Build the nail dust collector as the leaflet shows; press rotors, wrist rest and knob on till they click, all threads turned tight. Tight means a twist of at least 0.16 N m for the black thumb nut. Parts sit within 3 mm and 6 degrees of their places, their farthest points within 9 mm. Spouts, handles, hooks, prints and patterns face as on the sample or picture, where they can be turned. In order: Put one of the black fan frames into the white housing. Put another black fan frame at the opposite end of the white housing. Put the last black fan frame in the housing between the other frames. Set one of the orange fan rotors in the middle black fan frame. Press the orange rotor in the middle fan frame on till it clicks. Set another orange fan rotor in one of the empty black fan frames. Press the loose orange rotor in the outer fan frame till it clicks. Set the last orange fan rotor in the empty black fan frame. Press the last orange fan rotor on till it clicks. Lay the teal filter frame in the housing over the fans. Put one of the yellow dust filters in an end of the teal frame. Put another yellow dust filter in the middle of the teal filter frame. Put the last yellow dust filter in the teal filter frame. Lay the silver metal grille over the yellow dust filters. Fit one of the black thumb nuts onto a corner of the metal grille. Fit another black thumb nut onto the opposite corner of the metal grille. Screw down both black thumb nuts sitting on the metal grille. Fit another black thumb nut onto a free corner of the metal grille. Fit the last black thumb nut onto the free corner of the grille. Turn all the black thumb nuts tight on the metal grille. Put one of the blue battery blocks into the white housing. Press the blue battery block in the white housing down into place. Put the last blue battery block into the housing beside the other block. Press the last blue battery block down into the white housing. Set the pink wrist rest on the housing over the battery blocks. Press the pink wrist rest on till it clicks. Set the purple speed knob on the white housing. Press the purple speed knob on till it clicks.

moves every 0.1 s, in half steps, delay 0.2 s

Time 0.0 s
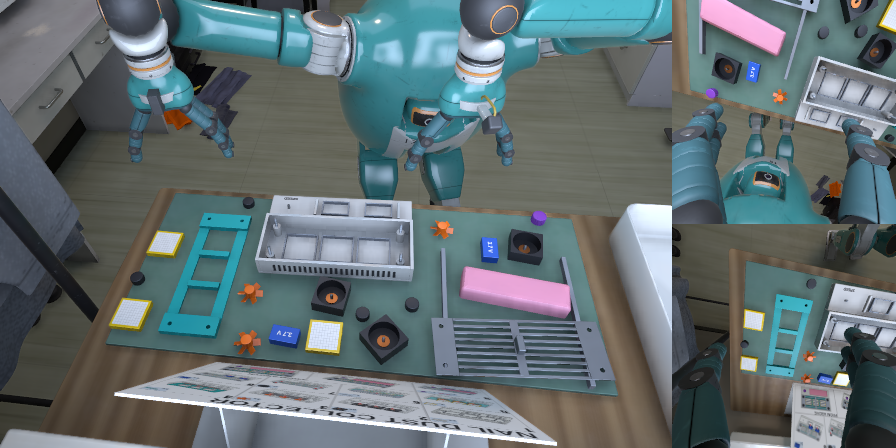C550 R433627394501600499599500511126t500425646i512574647m488574647e412603458 L542627387500600500401500490126t500575645i512426647m488426647e612582409

hold
B502500494
B507500479
B513499462
B518499448
B520499443
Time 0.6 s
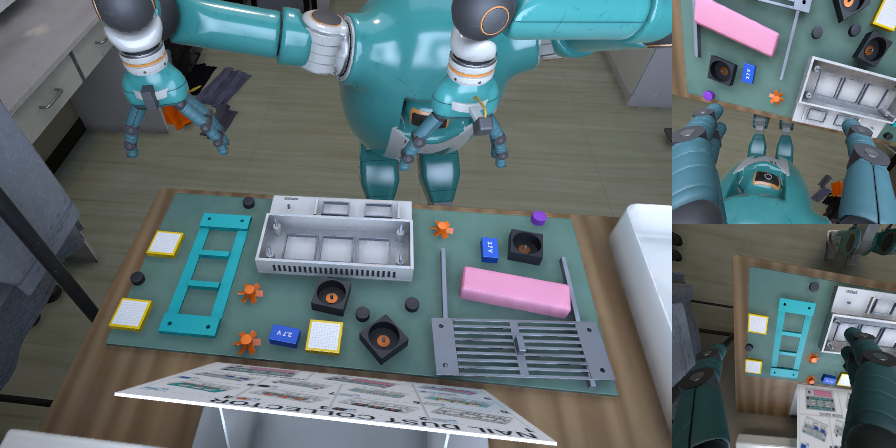C550 R428627398500600499600500505126t500425646i512574647m488574647e411603464 L536627384500600500400500496126t500575645i512426647m488426647e607582402

B518499447
B514499459
B508499477
hold
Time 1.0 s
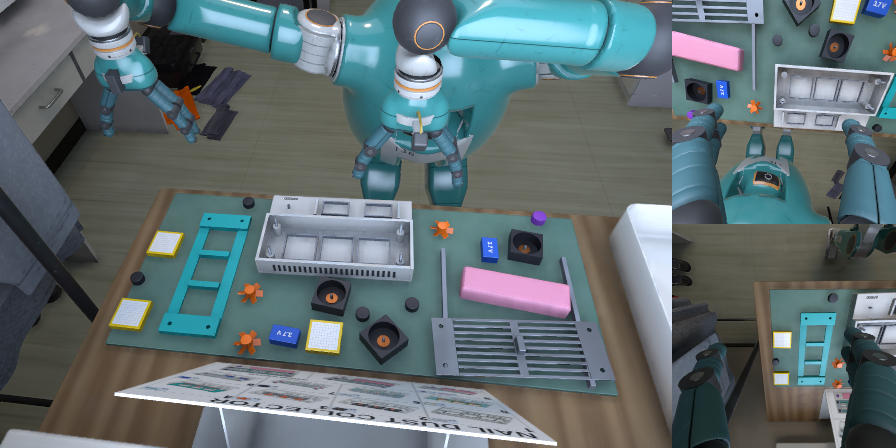C550 R414627410500600499599499489126t500425646i512574647m488574647e407603478 L519627379500600500401500511126t500575645i512426647m488426647e592582386

hold
hold
hold
hold
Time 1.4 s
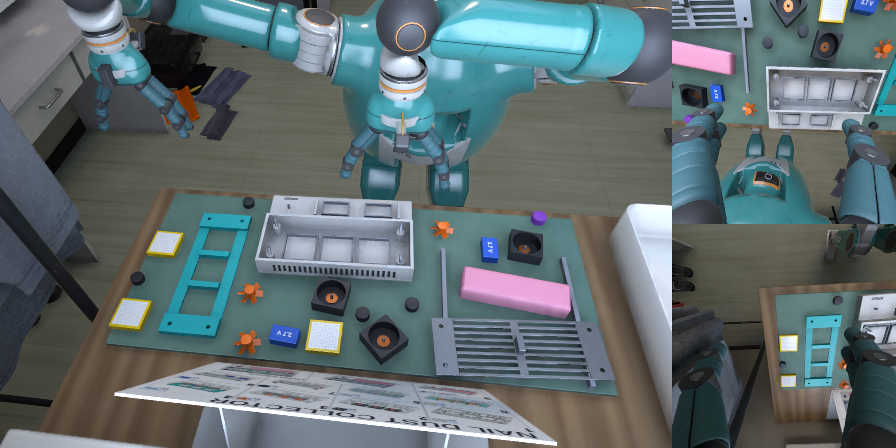C550 R413627411500600499599499488126t500425646i512574647m488574647e407603479 L518627379500600500401500512126t500575645i512426647m488426647e591582385

hold
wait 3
R497502500499502499500
R497502500499504499500
R497502500e497510500
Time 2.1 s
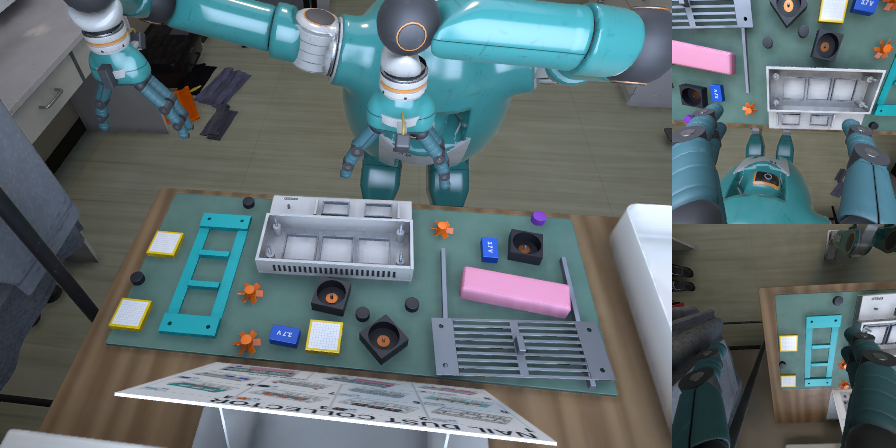C550 R413627411501600499599499488126t500425646i512574647m488574647e407603479 L518627379500600500401500512126t500575645i512426647m488426647e591582385

R497504500499504499500e497510500
R496504498499504499500e499506501
R496504498499504499500e497510500
R497506497499504499500e497510500
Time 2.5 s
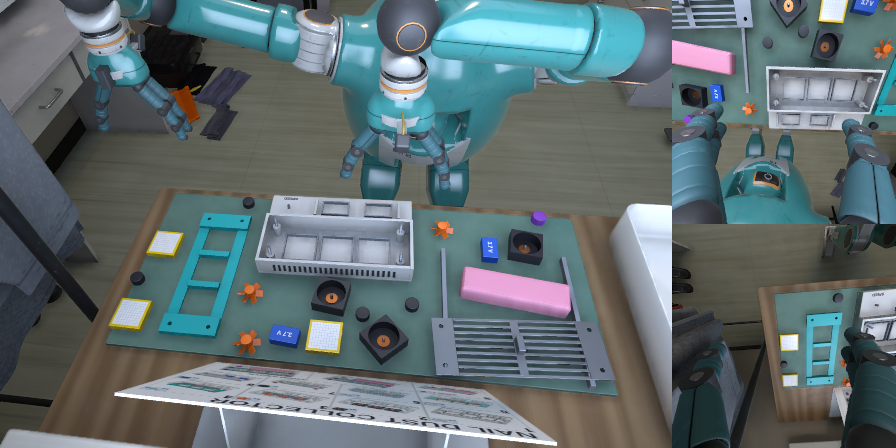C550 R412628411502600498599498485126t500425646i512574647m488574647e407604479 L517627379500600500401500512126t500575645i512426647m488426647e591583385

R497506497499506499500e497510500
R496506498497506497500e497512503
R494506497497506497500e497512503
R494508497497508497500e496516498
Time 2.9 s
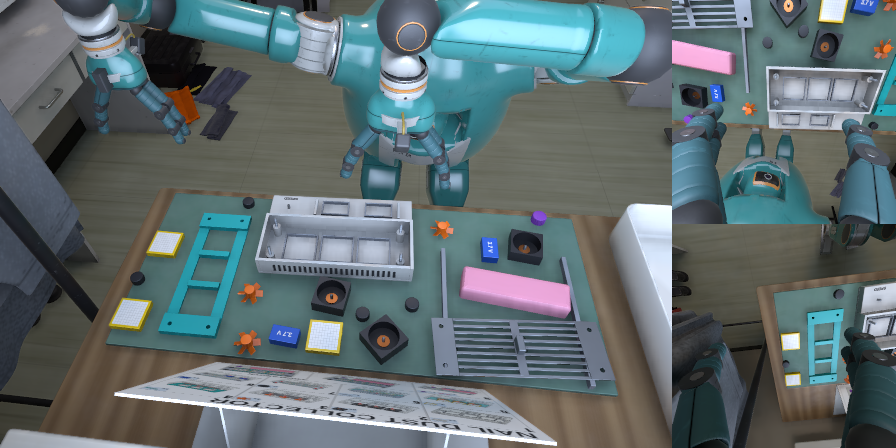C550 R411629410503600496598496481126t500425646i512574647m488574647e406606479 L517627379500600500401500512126t500575645i512426647m488426647e591582385

R497508494497508497500e496516496
R496508493497506497500e496516496
R496510493497506497500e496516496
R496510493497508497500e496516496
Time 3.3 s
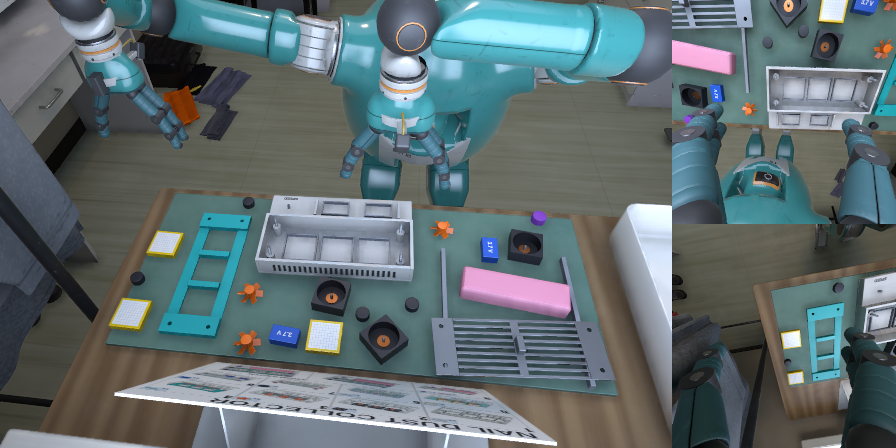C550 R410631409505600494597494476126t500425646i512574647m488574647e405610478 L518627379500600500401500512126t500575645i512426647m488426647e591582385

R496510490497508497500e496516493
R499510487496508496500e496518493
R501510486496508496500e496518490
R501510486499508496500e496518487
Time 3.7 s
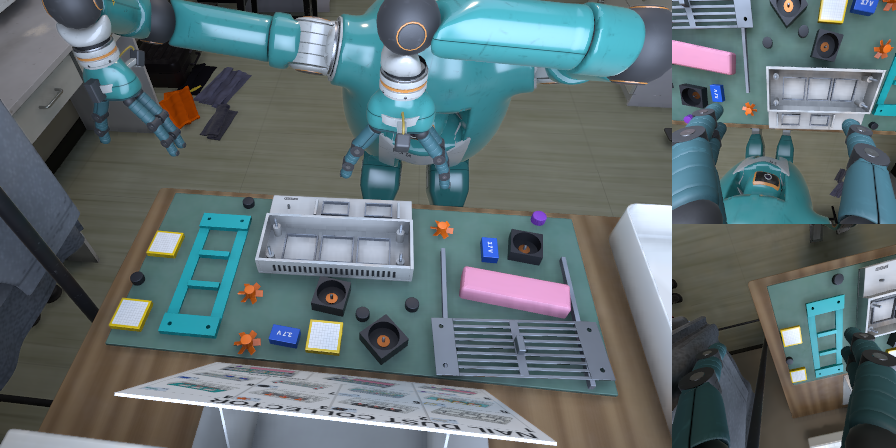C550 R410633407507599491595490470126t500425646i512574647m488574647e404614477 L517627379500600500401500512126t500575645i512426647m488426647e591582385

R499512484499506496500e496520487
R502512482496506496500e496520484
R504510480496508496500e498514486
R505508479499508496500e498516483
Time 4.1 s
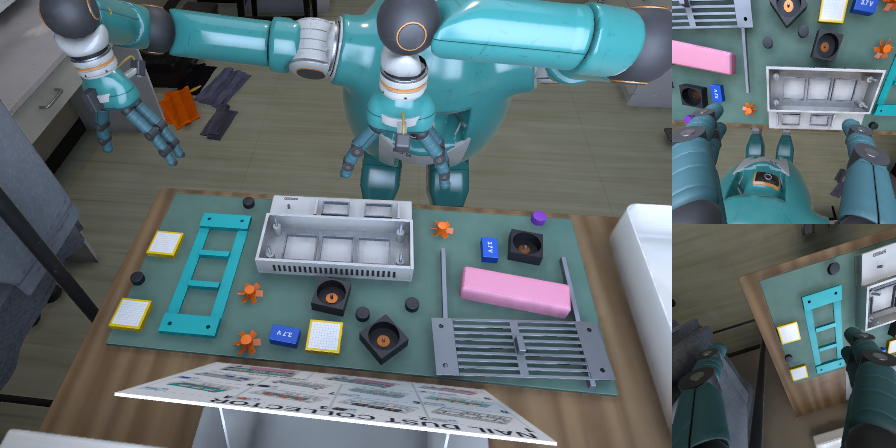C550 R410635403510599489593487465126t500425646i512574647m488574647e404618474 L517627379500600500401500512126t500575645i512426647m488426647e591582385

R505508476499506496500e498514477
R507506475497506497500e498516477
R508506473497506497500e498516474
R510504472497506497500e500512476
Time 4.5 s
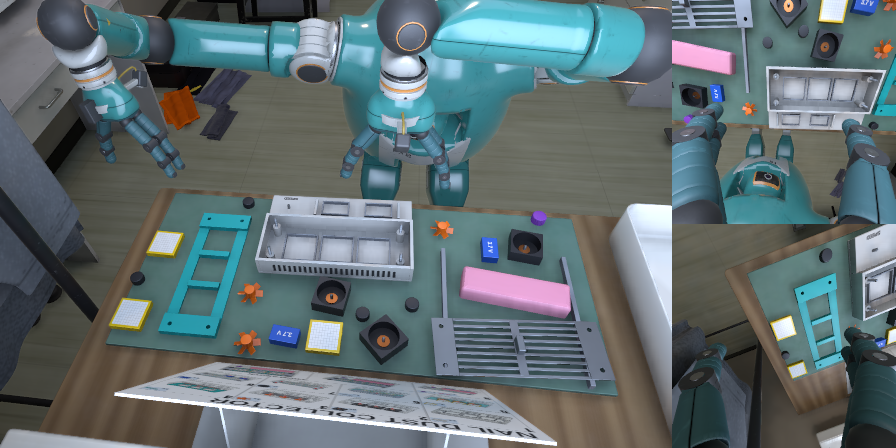C550 R411637398512598487590483460126t500425646i512574647m488574647e403621469 L517627379500600500401500512126t500575645i512426647m488426647e591582385

R511502471497504497500e501508475
R514500471497504497500e501508472
R514498471497506497500e501506472
R514496471e503502470
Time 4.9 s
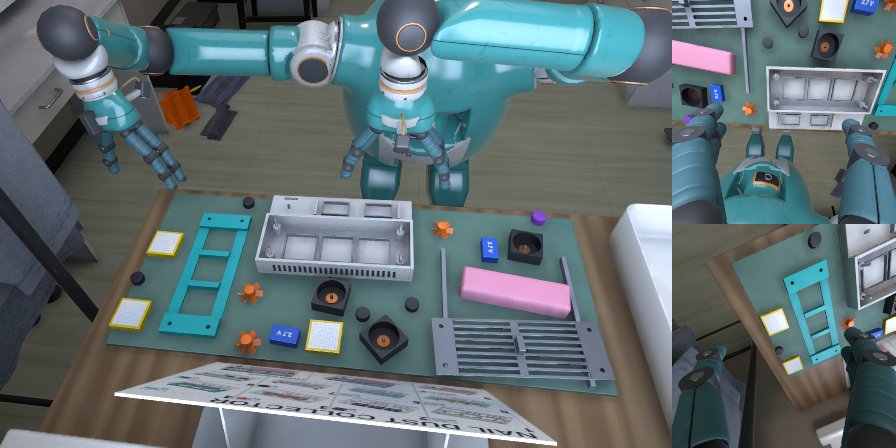C550 R413637392514598485588481457126t500425646i512574647m488574647e403623463 L518627379500600500401500512126t500575645i512426647m488426647e591582385

R517500468499500499500e504502469
R524504467497494497500e504504466
R530506465497488497500e504508466
R536510465497482497500e506508462
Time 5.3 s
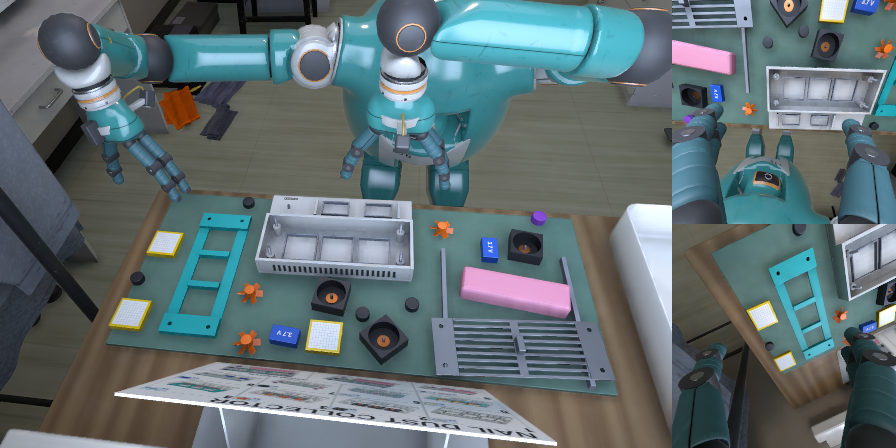C550 R417637385516597484588479457126t500425646i512574647m488574647e404623456 L518627379500600500401500512126t500575645i512426647m488426647e591583385

R546518461499472496500e506514459
R556524460499462496500e509514454
R561520460497460497500e510506455
R564518463497460497500e513504452
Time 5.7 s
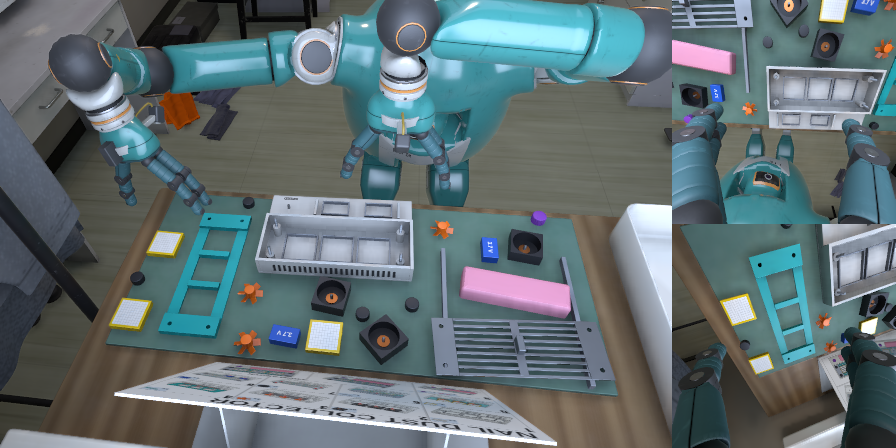C550 R427641377521597486594476476126t500425646i512574647m488574647e406625447 L517627379500600500401500512126t500575645i512426647m488426647e591582385

R564510466497460500500e516498450
R566506469496462501500e516490455
R566506472496462501500e517486457
R563502475497462503500e519484458
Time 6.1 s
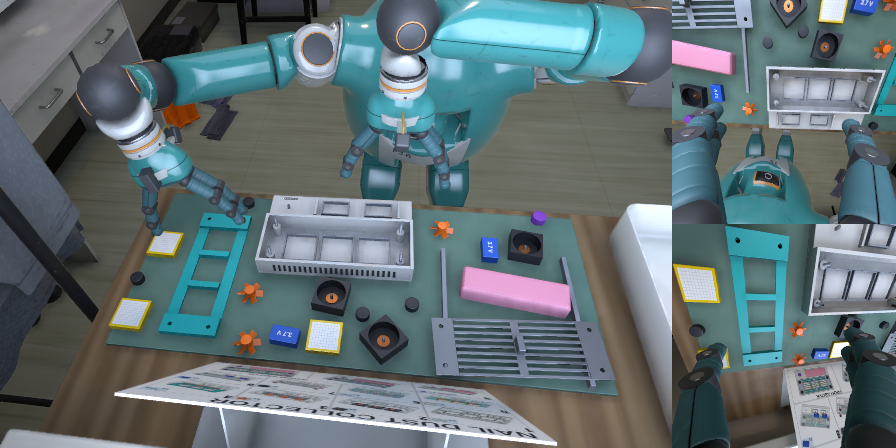C550 R442644370524597492597476505126t500425646i512574647m488574647e410625436 L517627379500600500401500512126t500575645i512426647m488426647e591583385

R562500479498464504500e520480460
R559498481497466506500e520480463
R556496484497468506500e520478465
R551496488497468506500e523476468 Le500498500
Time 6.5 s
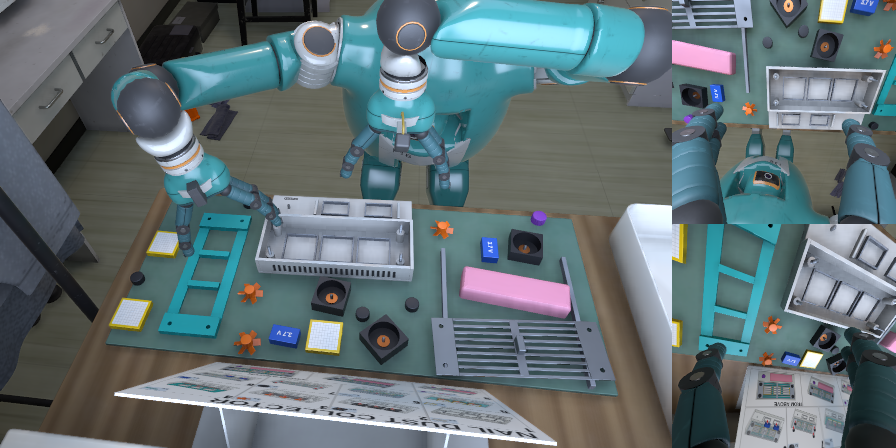C550 R455644365523597496592480533126t500425646i512574647m488574647e414621427 L517627379500600500401500512126t500575645i512426647m488426647e591582385

R547494489498470507500e523472471 Le500502500
R544494492497472508500e522470474
R540492493497474508500e522468477
R537492496498476507500e521468481
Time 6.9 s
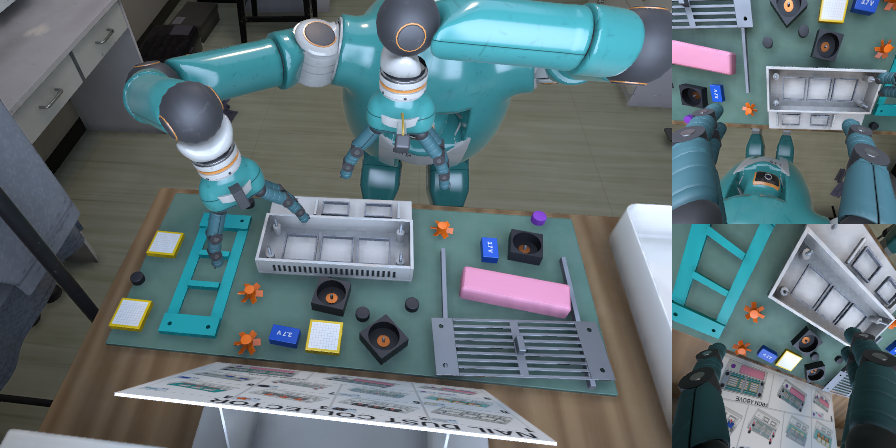C550 R466643363517598499583486553126t500425646i512574647m488574647e419615420 L518627379500600500401500512126t500575645i512426647m488426647e591583385

R533492497498478507500e521472481
R529492496498480510500e521472484
R524494497498482510500e519470488
R521494500498482507500e515476492
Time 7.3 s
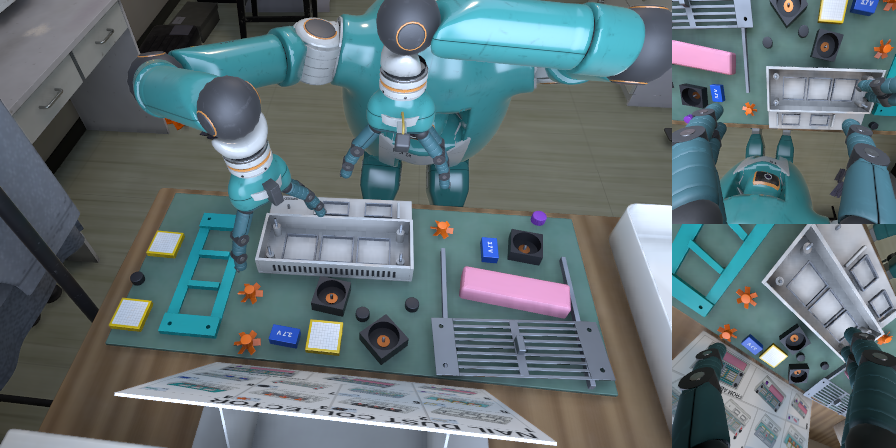C550 R473641362511599501573492567126t500425646i512574647m488574647e424608416 L517627379500600500401500512126t500575645i512426647m488426647e591582385

R517492501498484507500e515478492
R514494501498488507500e515478492
R513494499500490506500e515480492
R510496499500490506500e513482494
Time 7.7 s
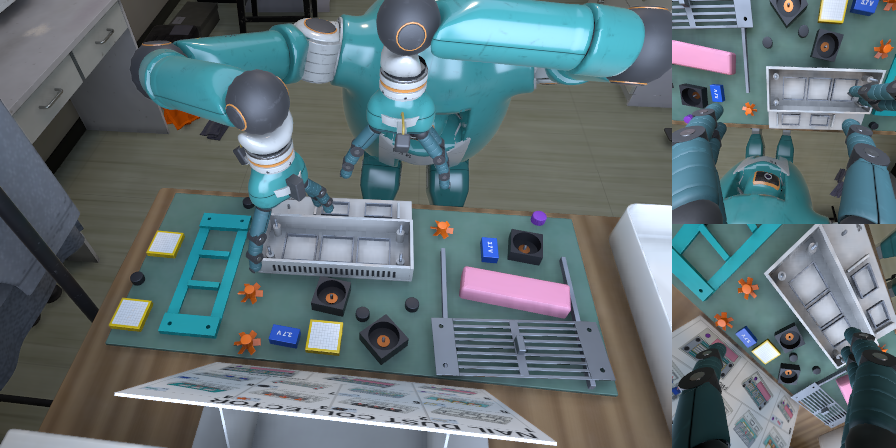C550 R477640362505600500565497576126t500425646i512574647m488574647e428603415 L517627379500600500401500512126t500575645i512426647m488426647e591582385

R508496500500492506500e509486498
R506496500498494504500
R506498500500496503500
R503498500e504494499
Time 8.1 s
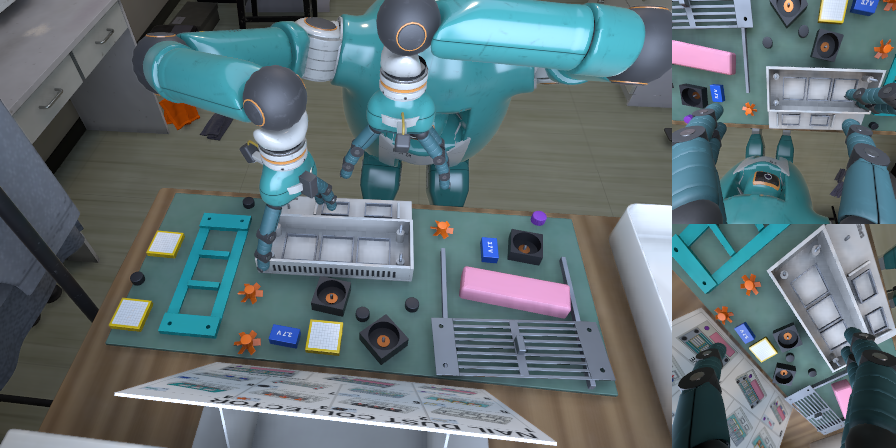C550 R479639362501600500561500580126t500425646i512574647m488574647e430600414 L518627379500600500401500512126t500575645i512426647m488426647e591582385

R500498500500498500500e501494501
Re500494503
hold
hold
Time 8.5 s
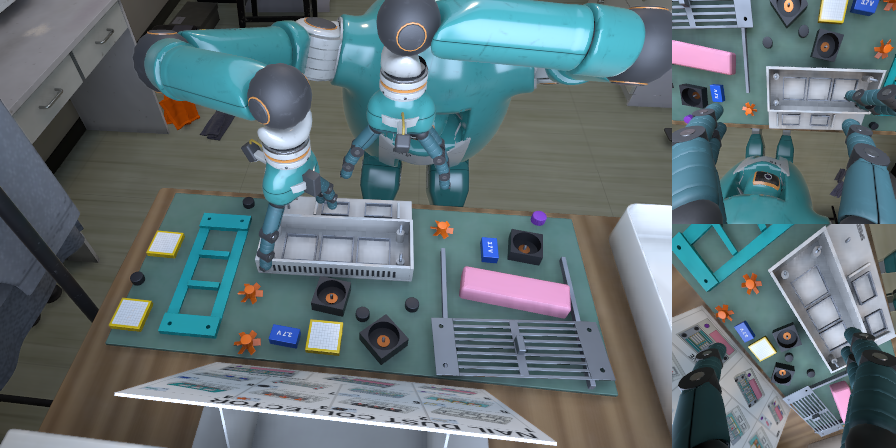C550 R479639362500600500559500581126t500425646i512574647m488574647e430599414 L517627379500600500401500512126t500575645i512426647m488426647e591582385

R504510499500494500500t500506500i500494500m500494500 L514508501500498500500t500494500i500506500m500506500
R507518496500484500500t500512500i500488500m500488500 L534516502500492500500t500488500i500512500m500512500
R510520493500466500500t500511500i500489500m500489500 L559528500500474500500t500488500i500512500m500512500
R513522494500452500500t500509499i500490499m500490499 L579540501500454500500t500490500i500511500m500511500
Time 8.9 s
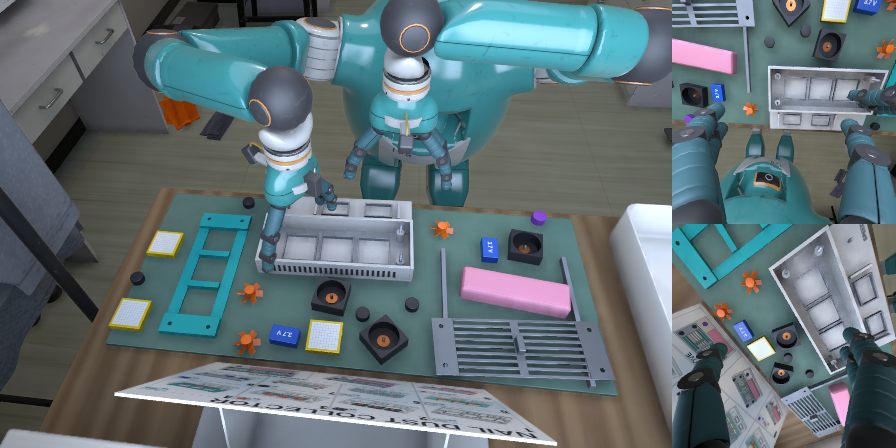C550 R480641361500600500555500584119t500431646i512567647m488567647e430600413 L521629379500600500400500510120t500569646i512432647m488432647e595583384

R513524494500444500500t500507500i500489500m500489500 L591546501500440500500t500493500i500511500m500511500
R510526493499438499500t500506500i500489500m500489500 L596548501500434500500t500495500i500511500m500511500
R510526493499436499500t500506500i500488500m500488500 L598548503501432499500t500495500i500511500m500511500e597506517
R512526495500434500500t500507500i500496500m500496500 L598548503503430500500t500494500i500504500m500504500e595506524
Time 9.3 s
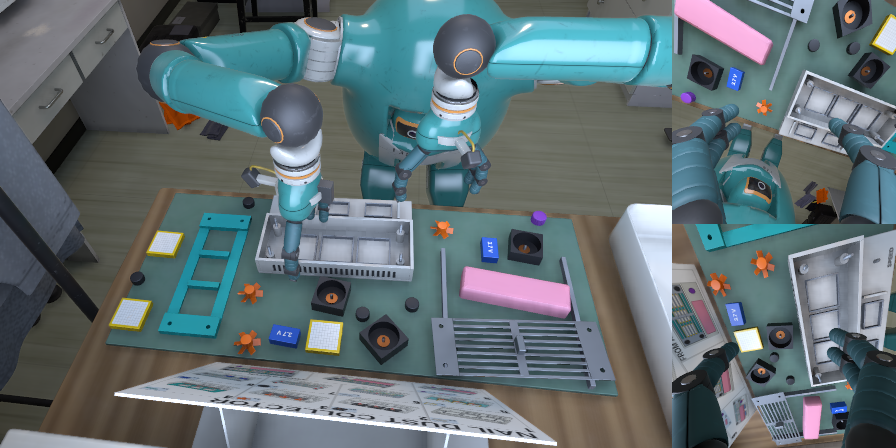C550 R483646360500600500516500599095t500442646i512554647m488554647e431603411 L540638380500600499405499468095t500558646i512447647m488447647e615585384

R512526495501434499500t500507500i500496500m500496500 L598548503500430500500t500492500i500504500m500504500
R512524492500436500500t500508500i500496500m500496500 L596550501500430500500t500492500i500504500m500504500
R510526493500436500500t500499500i500497500m500497500 L593552501501432499500t500500499i500503500m500503500
R512526495500434500500t500510500i500488499m500488499 L591554501501434499500t500490499i500512499m500512499
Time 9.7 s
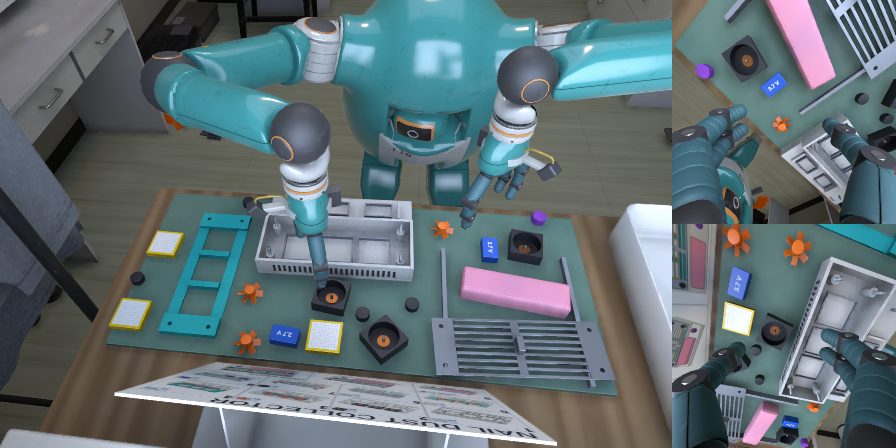C550 R485652358500600499467501594080t500450646i512547647m488547647e432607409 L562650380499600499435499424080t500550646i512453647m488453647e636588391

R512526495500434500500t500503500i500499500m500499500e506510492 L575558502500446500500t500498500i500501500m500501500
R510526493500436500500 L557560503500464500500t500497500i500499500m500499500
R510526493500436500500t500499499 L531550501500482500500e521518511
R510526493501438499500 L510534499e503508500
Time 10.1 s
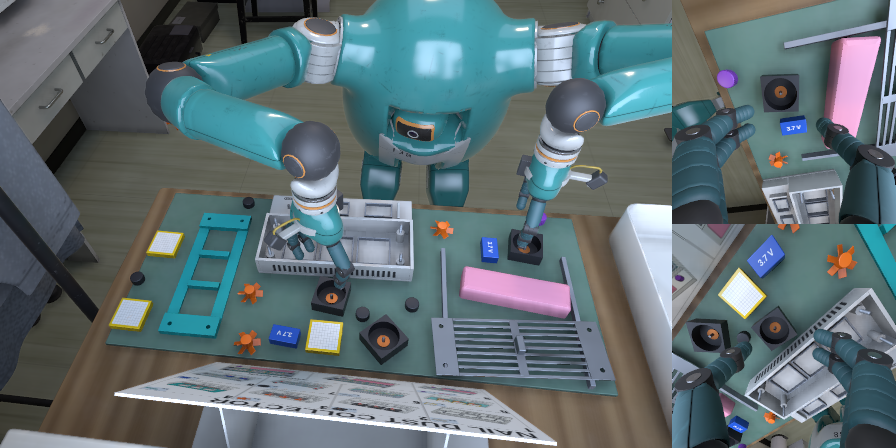C550 R488657357500600499426500567071t500455646i512542647m488542647e433610407 L578662381499600500470499405071t500546646i512457647m488457647e651595398

R510526493500444500500 L501518499e497502497
R509528495499456499500
R509528498499476499500
R504524499500492500500
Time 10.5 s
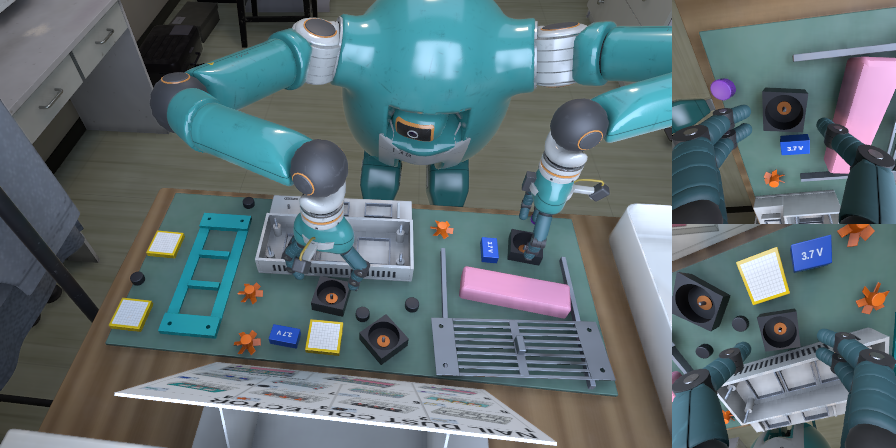C550 R490663356500600499405501531073t500454645i512544647m488544647e434613405 L580667381499600500472499404073t500546646i512456647m488456647e652596398

R501514499
hold
hold
hold
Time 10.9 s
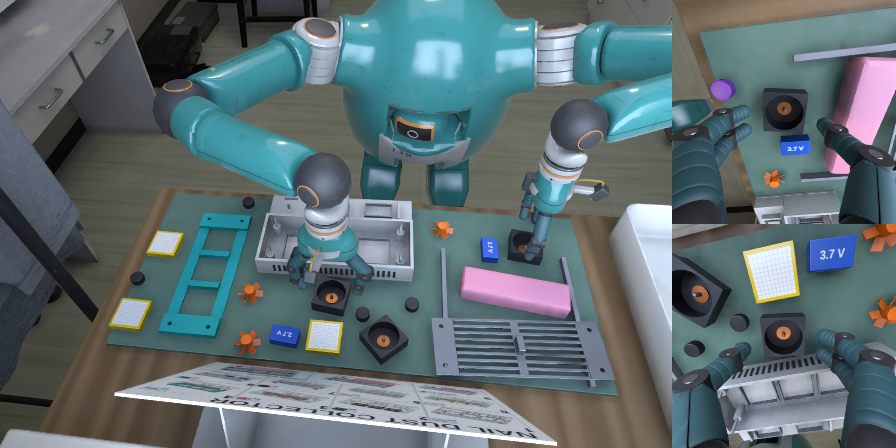C550 R491667355500600499404501527073t500454645i512544647m488544647e435615404 L580667381499600500472500404073t500546646i512456647m488456647e652596398

R500506500t500506501i500495500m500495500
R500514500
R500522500500502500500t500505500i500495500m500495500
R499526499t500505500i500495500m500495500
R500522500t500505500i500495500m500495500
R500514500t500505500i500495500m500495500
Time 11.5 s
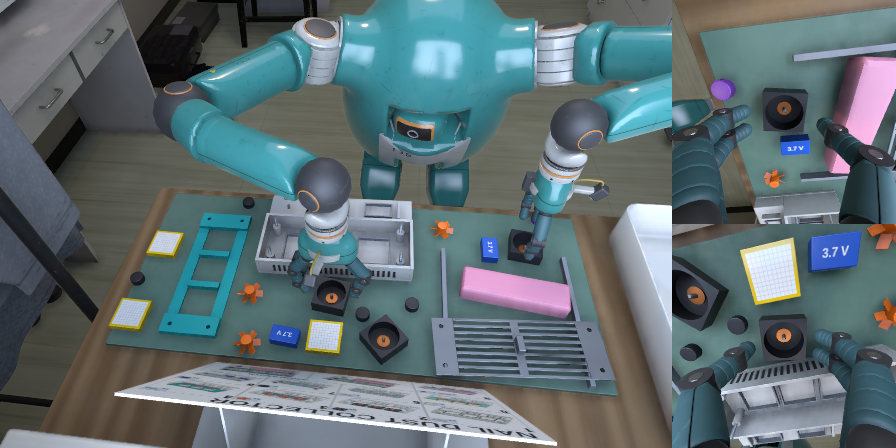C550 R491670355500600499404501528063t500460646i512540647m488540647e434617404 L580667381499600500472499404073t500546646i512456647m488456647e652596398

R500506500t500505500i500495500m500495500
Rt500505500i500495500m500495500
R500502500t500501500i500499500m500499500
Rt500513497i500490498m500490498
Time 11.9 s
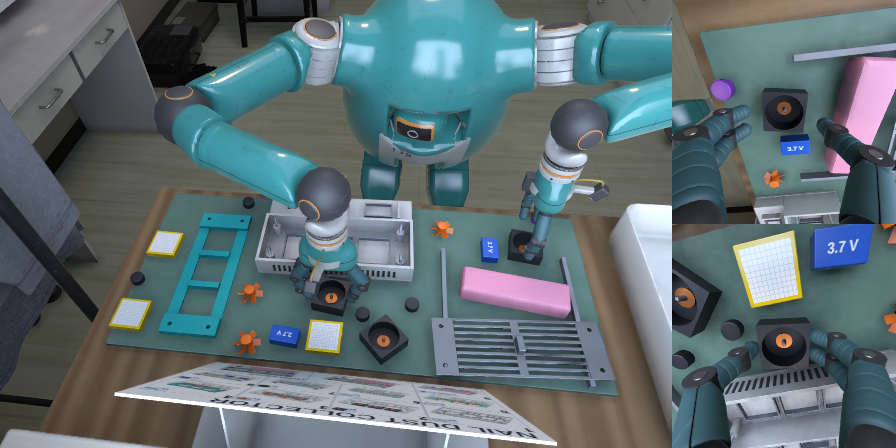C550 R490673355500600499404501528052t500465646i512534647m488534647e434618404 L580667381499600500472499404073t500546646i512456647m488456647e652596398

Rt500525492i500481495m500481495
Rt500533488i500474493m500474493
hold
Rt500533488i500474493m500474493
R500498500
R500486500t500532488
R499468501
R495442507
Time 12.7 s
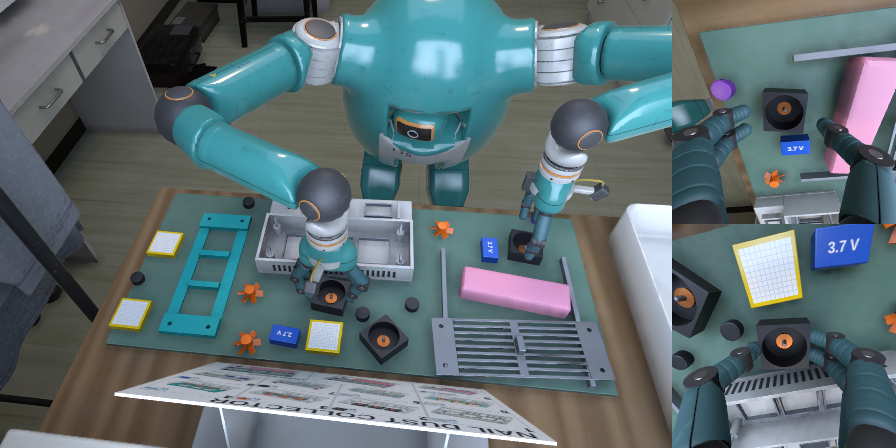C550 R491673355500600499404500528049t500467645i512533646m488533646e434617404 L580667381499600500472500404073t500546646i512456647m488456647e652596398

R489428521500496500500
R474440548500490500500
R460466575500486500500
R452488587500484500500e437486571
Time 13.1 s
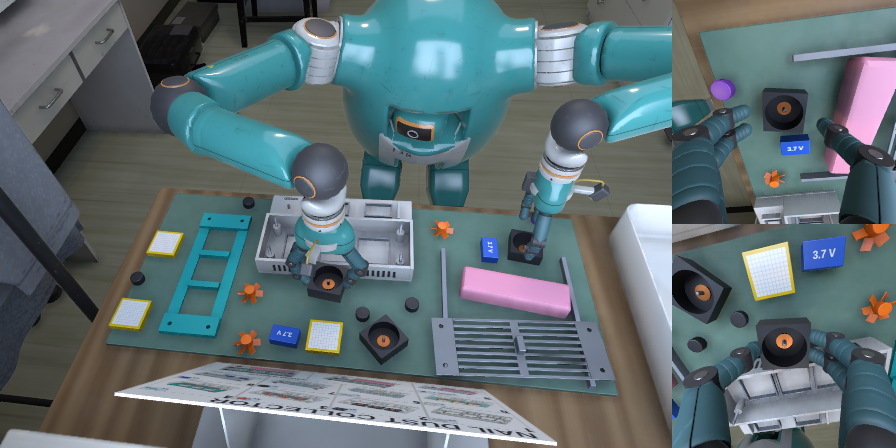C550 R489660359500600499403501526049t500467645i512533646m488533646e431612408 L580667381499600500472500404073t500546646i512456647m488456647e652596398

R454506589501484499500e440490577
R463526572501486499500e453496567
R474540551501490499500e468506548
R485538528
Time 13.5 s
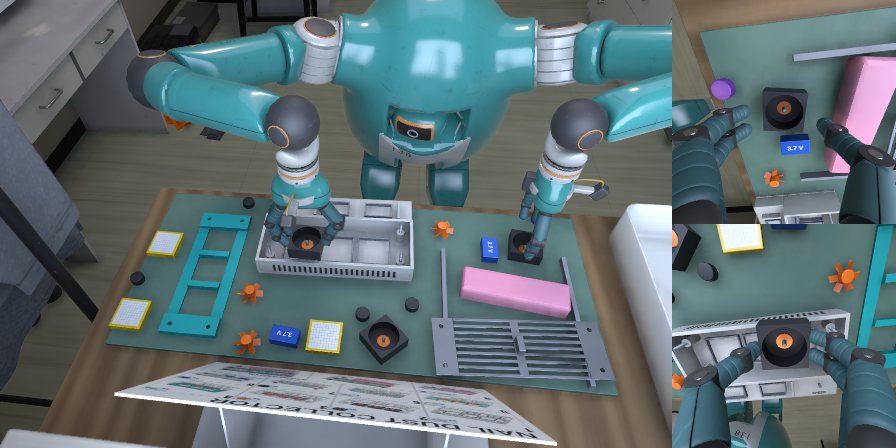C550 R479659377501600498401501515049t500467645i512533646m488533646e418610424 L580667381499600500472500404073t500546646i512456647m488456647e652596398

R494530508501498501500
R499516501
hold
R500500500
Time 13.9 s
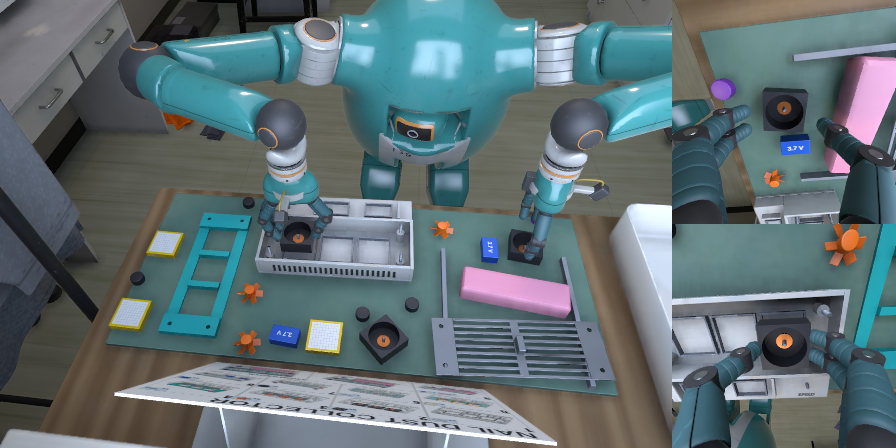C550 R476666382501600499401501511049t500467645i512533646m488533646e416612427 L580667381499600500472500404073t500546646i512456647m488456647e652596398

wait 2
R501504499
R503510497
R501512499
R500510500
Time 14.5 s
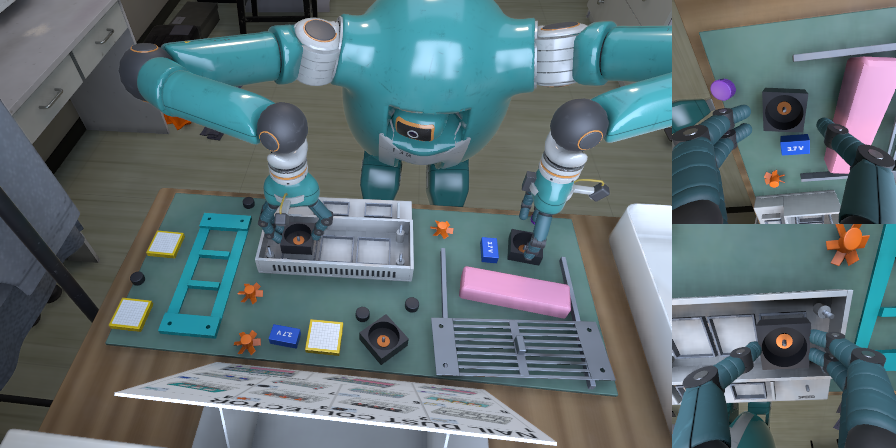C550 R476667382500600499401501511049t500467645i512533646m488533646e416612426 L580667381499600500472499404073t500546646i512456647m488456647e652596398

R500512500
R500516500
R500514500
R500510500
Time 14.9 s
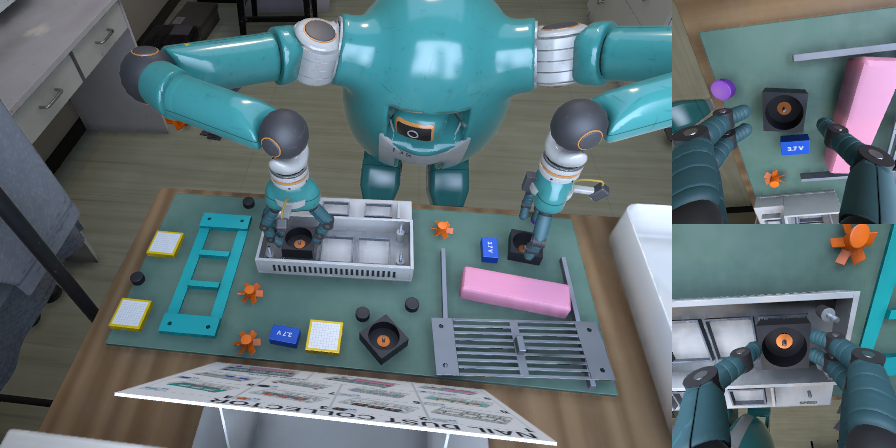C550 R476670382501600499401501511049t500467645i512533646m488533646e416613426 L580667381499600500472499404073t500546646i512456647m488456647e652596398

hold
hold
hold
R500502500t500517496i500486497m500486497
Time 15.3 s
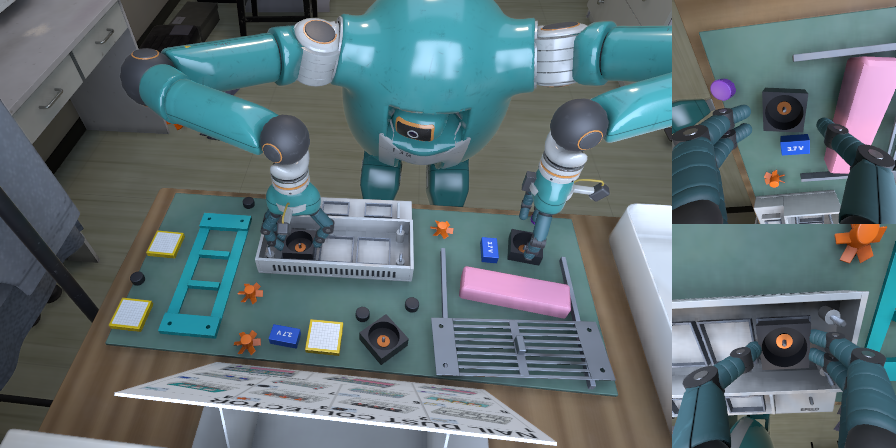C550 R476672382500600499401500511049t500467645i512533646m488533646e416614426 L580667381499600500472499404073t500546646i512456647m488456647e652596398

Rt500501500i500499500m500499500
R500502500t500499500i500501500m500501500
Rt500498500i500503500m500503500
Rt500497500i500503500m500503500
Rt500492500i500508500m500508500
R500498500t500489500i500509500m500509500
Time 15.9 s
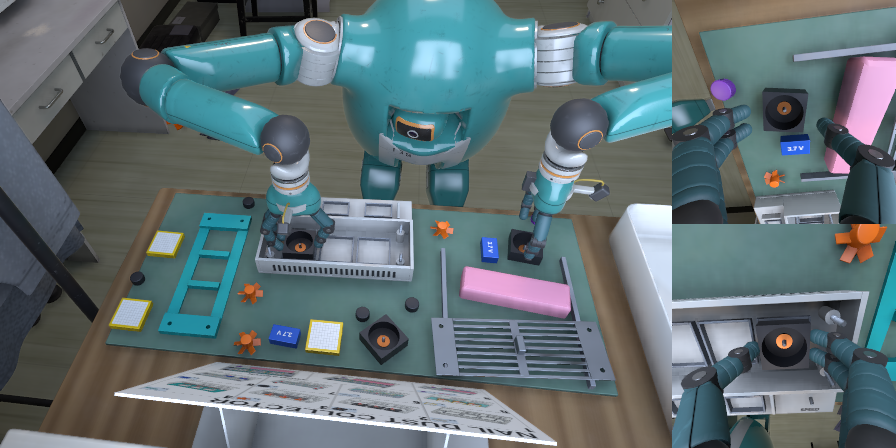C550 R476672382500600499401500511054t500464645i512536646m488536646e416614426 L580667381499600500472499404073t500546646i512456647m488456647e652596398

R500494500t500492500i500506500m500507500
R500482500i500503500m500503500
R503470497
R515454481500494500500
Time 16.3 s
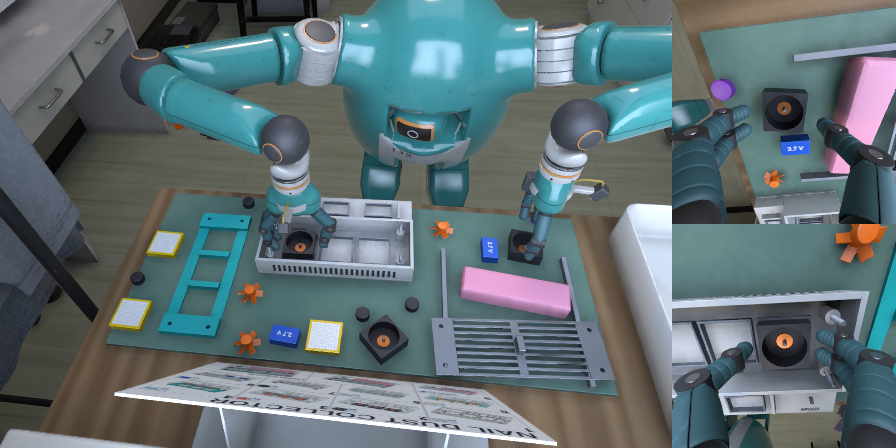C550 R476671382500600499401501511072t500455645i512544646m488544646e416613426 L580667381499600500472500404073t500546646i512456647m488456647e652596398

R529444460500486500500
R544458438500476500500
R557480423500466500500e561498425
R562492416500462500500
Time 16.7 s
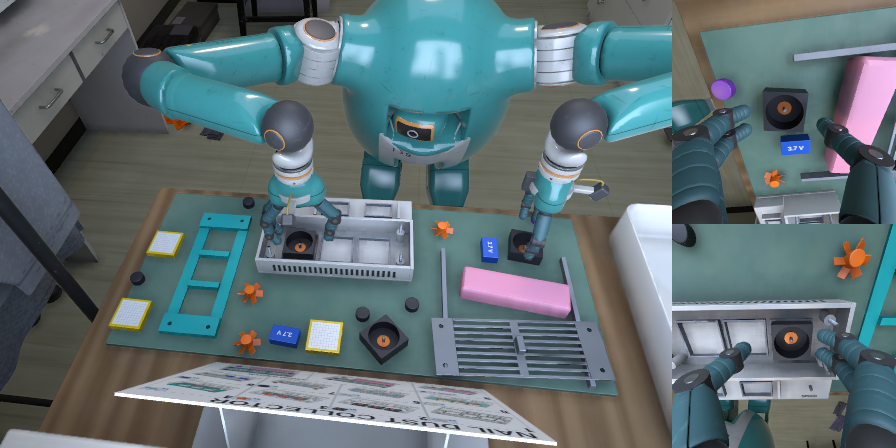C550 R481661376501600499400501504073t500454645i512544646m488544646e422612418 L580667381499600500472499404073t500546646i512456647m488456647e652596398

R562496416500462500500
R563496418499462499500
R563498418497462500500
R562502416497462500500
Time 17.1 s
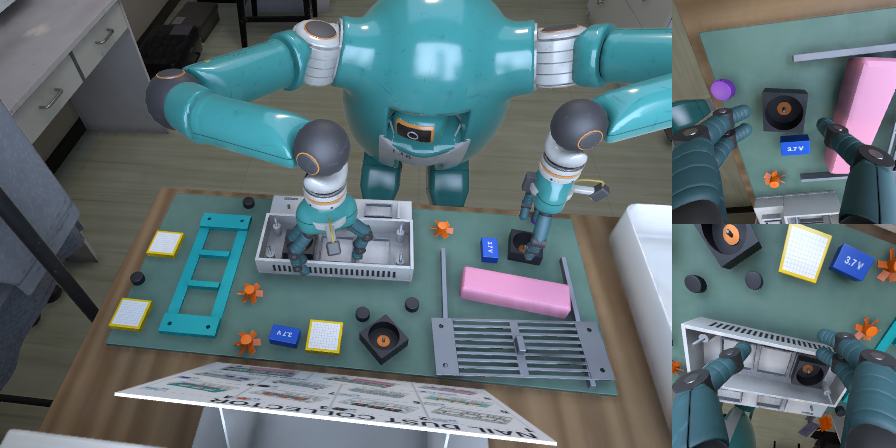C550 R494659358501600500403501475073t500454645i512544646m488544646e439613402 L580667381499600500472499404073t500546646i512456647m488456647e652596398

R560508418500462500500
R551522431500470500500
R539534448497480500500
R520536471497490500500
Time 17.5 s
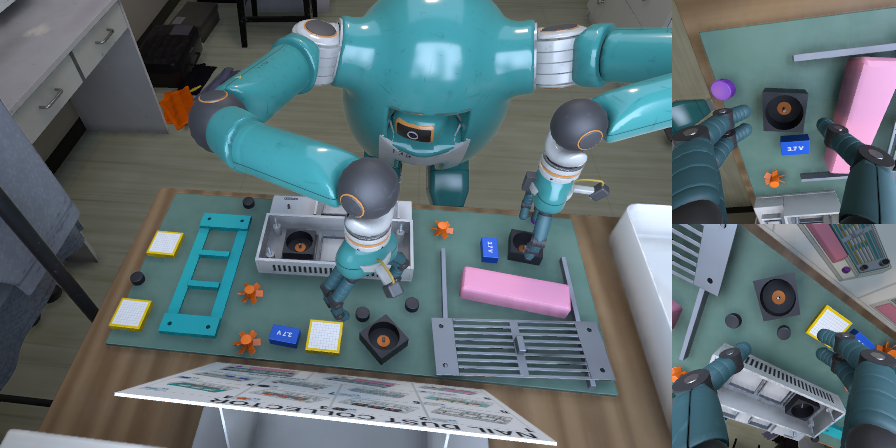C550 R508660340501600501414501449073t500454645i512544646m488544646e458615391 L580667381499600500472500404073t500546646i512456647m488456647e652596398

R506528489
R500516497
hold
hold
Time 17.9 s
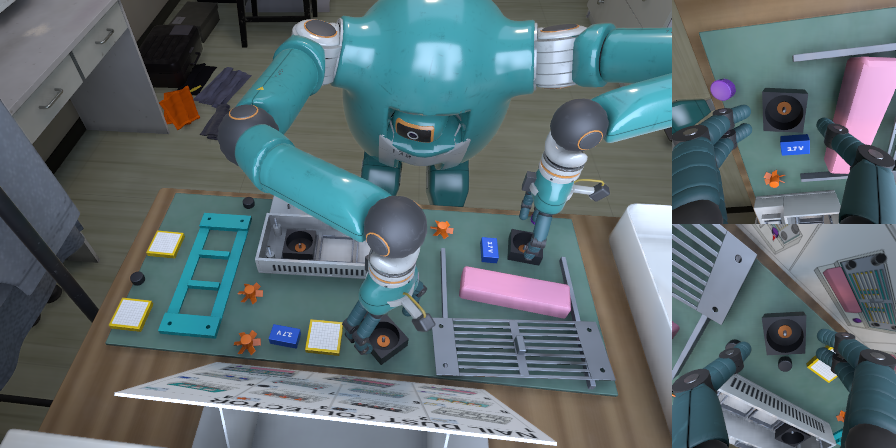C550 R512667334501600500418500443073t500454645i512544646m488544646e462618389 L580667381499600500472499404073t500546646i512456647m488456647e652596398

hold
R500508500t500506500i500495500m500495500
R499514499
R497522500i500495500m500495500
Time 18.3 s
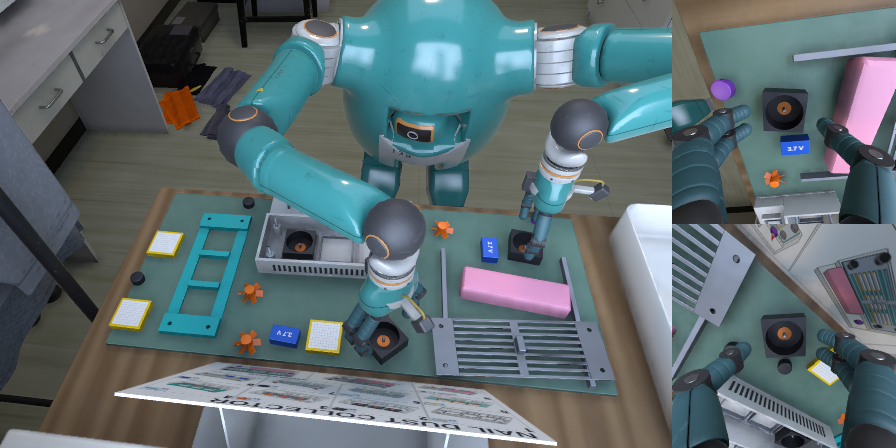C550 R512667334501600499418500443071t500455645i512543646m488544646e462618389 L580667381499600500472499404073t500546646i512456647m488456647e652596398

R497526500499500499500t500505500i500495500m500495500
R500522500t500505500i500495500m500495500
R500514500t500505500i500495500m500495500
R500508500t500505500i500495500m500495500
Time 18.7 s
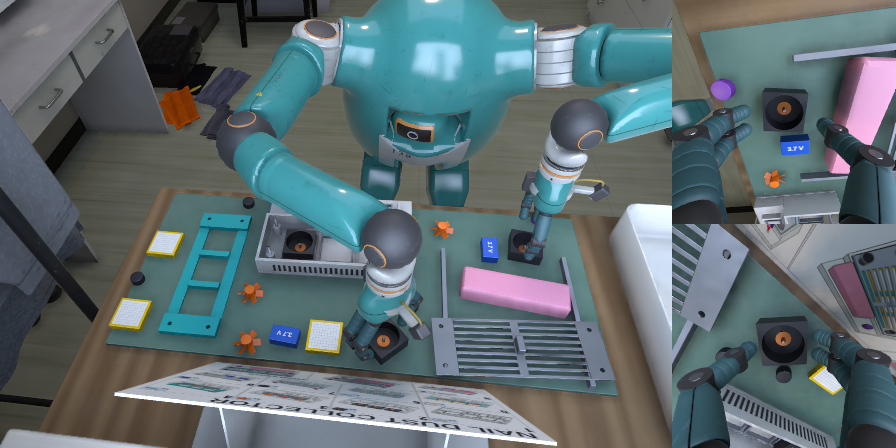C550 R511672334501600499418500443058t500462645i512537647m488537646e461621390 L580667381499600500472500404073t500546646i512456647m488456647e652596398

Rt500505500i500495500m500495500
hold
Rt500517496i500487498m500487498
Rt500529490i500478494m500478494
Rt500532488i500475493m500475493
Rt500533488i500474493m500474493
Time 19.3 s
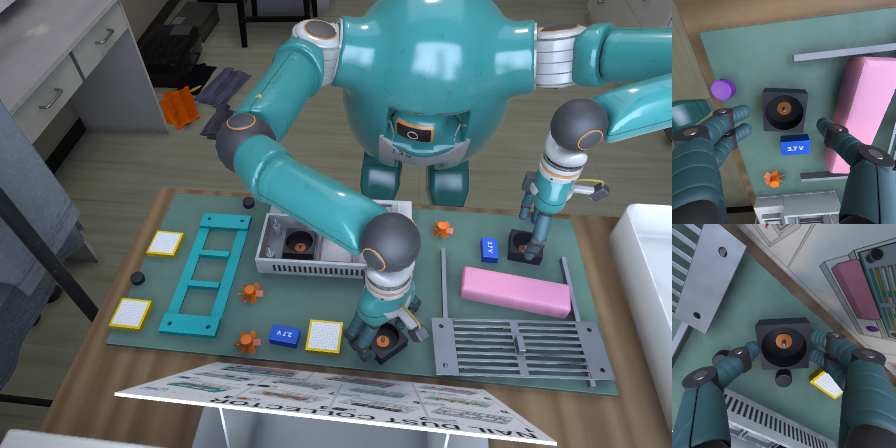C550 R511673334501600499418500443050t500466645i512533647m488534647e461621390 L580667381499600500472499404073t500546646i512456647m488456647e652596398

hold
R500498500
R500486500
R501466501
R499442511500504500500
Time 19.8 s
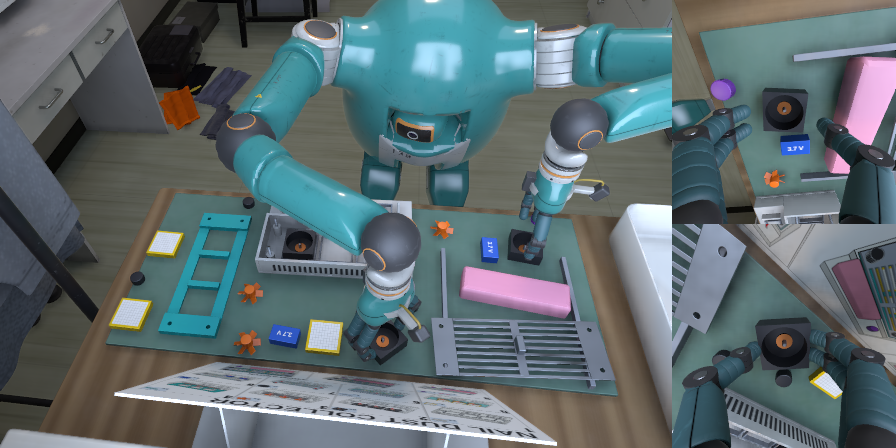C550 R511672334501600499418500443049t500467645i512533646m488533646e461621390 L580667381499600500472500404073t500546646i512456647m488456647e652596398

R499428525500510500500
R499440558500526500500
R497466589501542501500e447476525
R495486605501550501500e441482530
